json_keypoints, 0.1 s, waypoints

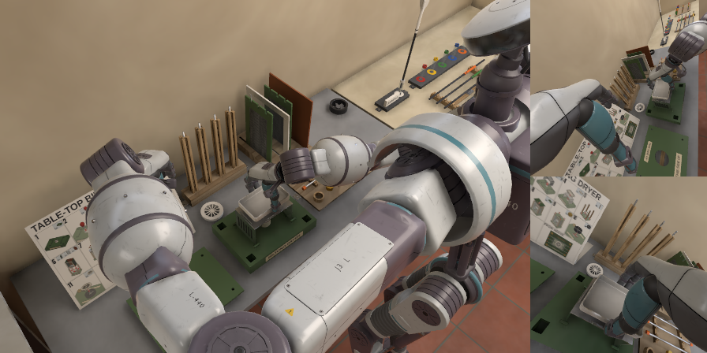R 474 196 142, -1 0 -100, 100 -2 -1, 84, tips 21 4 153, 30 109 155, 6 109 154. L 458 519 428, 0 0 -100, -71 71 0, 119, tips 22 14 152, 30 -130 154, 6 -130 154. Base. Camera -192 769 1241, 50 -43 -75, -66 -75 0
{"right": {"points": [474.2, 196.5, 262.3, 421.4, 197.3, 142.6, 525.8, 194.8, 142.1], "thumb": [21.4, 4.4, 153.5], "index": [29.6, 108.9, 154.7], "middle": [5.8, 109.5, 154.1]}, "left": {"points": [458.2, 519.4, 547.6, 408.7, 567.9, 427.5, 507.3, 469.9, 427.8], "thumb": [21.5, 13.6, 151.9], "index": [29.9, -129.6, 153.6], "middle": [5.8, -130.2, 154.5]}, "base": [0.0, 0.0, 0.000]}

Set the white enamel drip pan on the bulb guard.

{"right": {"points": [474.4, 196.4, 256.3, 428.9, 196.9, 136.6, 518.3, 195.2, 136.0], "thumb": [23.4, 16.4, 153.5], "index": [29.5, 101.0, 154.8], "middle": [5.8, 105.6, 153.7]}, "left": {"points": [458.5, 518.9, 548.2, 409.0, 567.2, 428.1, 507.8, 469.5, 428.4]}, "base": [-0.2, 0.2, 0.000]}
